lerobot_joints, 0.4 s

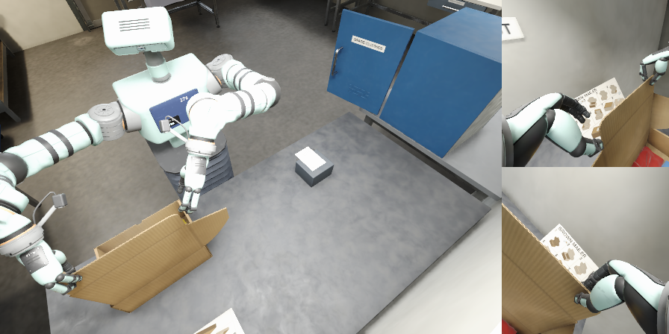R joints 89 86 -57 83 117 -92 48, 550 -409 397, 0 0 -100, 100 0 0, 0, tips 13 33 104, 17 42 105, 5 43 105. L joints 104 25 -52 71 100 -80 89, 533 -143 436, -13 -54 -83, -97 26 -3, 40, tips 13 -13 104, 18 -66 106, 3 -66 105. Torso joints 294. Base. Camera 884 -138 925, -54 28 -79, 54 84 -7
{"right_j1.pos": 88.9, "right_j2.pos": 85.5, "right_j3.pos": -57.1, "right_j4.pos": 82.9, "right_j5.pos": 116.6, "right_j6.pos": -92.3, "right_j7.pos": 47.7, "right_grip.pos": 0, "right_thumb_x.pos": 12.7, "right_thumb_y.pos": 33.3, "right_thumb_z.pos": 103.9, "right_index_x.pos": 17.4, "right_index_y.pos": 42.4, "right_index_z.pos": 105.3, "right_middle_x.pos": 4.9, "right_middle_y.pos": 43.3, "right_middle_z.pos": 105.0, "left_j1.pos": 103.9, "left_j2.pos": 25.2, "left_j3.pos": -51.7, "left_j4.pos": 71.2, "left_j5.pos": 100.4, "left_j6.pos": -79.6, "left_j7.pos": 89.2, "left_grip.pos": 49, "left_thumb_x.pos": 12.7, "left_thumb_y.pos": -13.4, "left_thumb_z.pos": 104.3, "left_index_x.pos": 17.8, "left_index_y.pos": -65.5, "left_index_z.pos": 105.5, "left_middle_x.pos": 3.4, "left_middle_y.pos": -65.6, "left_middle_z.pos": 105.3, "t1.pos": 294.1, "forward.pos": 0.0, "left.pos": 0.0, "turn_left.pos": 0.0}

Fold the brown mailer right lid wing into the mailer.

{"right_j1.pos": 89.0, "right_j2.pos": 85.5, "right_j3.pos": -57.1, "right_j4.pos": 82.9, "right_j5.pos": 116.6, "right_j6.pos": -92.4, "right_j7.pos": 47.7, "right_grip.pos": 0, "right_thumb_x.pos": 16.8, "right_thumb_y.pos": 59.9, "right_thumb_z.pos": 89.6, "right_index_x.pos": 15.7, "right_index_y.pos": 21.8, "right_index_z.pos": 94.2, "right_middle_x.pos": 4.5, "right_middle_y.pos": 32.8, "right_middle_z.pos": 99.1, "left_j1.pos": 103.4, "left_j2.pos": 25.8, "left_j3.pos": -48.4, "left_j4.pos": 69.2, "left_j5.pos": 108.5, "left_j6.pos": -85.2, "left_j7.pos": 70.6, "left_grip.pos": 57, "left_thumb_x.pos": 12.7, "left_thumb_y.pos": -10.1, "left_thumb_z.pos": 104.3, "left_index_x.pos": 17.8, "left_index_y.pos": -68.6, "left_index_z.pos": 105.5, "left_middle_x.pos": 3.4, "left_middle_y.pos": -68.7, "left_middle_z.pos": 105.3, "t1.pos": 294.2, "forward.pos": 0.0, "left.pos": -0.2, "turn_left.pos": 0.0}
